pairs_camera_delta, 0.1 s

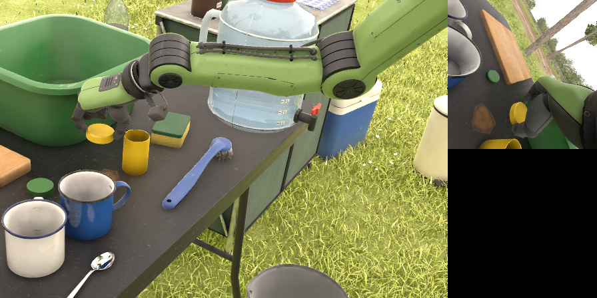R -225 -33 1042, -19 58 79, -98 -19 -9, 28, tips 15 16 124, 14 74 125, 6 45 63, -10 42 57. Camera 610, 14 -85 -50

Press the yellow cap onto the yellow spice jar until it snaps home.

position x=+37 y=-17 z=-2 rotation rx=+0.0 ry=+0.3 rz=+2.5 grip=-15 thumb thumb_x=+2 thumb_y=+27 thumb_z=-6 index index_x=+4 index_y=-26 index_z=-7 middle middle_x=+0 middle_y=+0 middle_z=+0 ring ring_x=+0 ring_y=+1 ring_z=-1
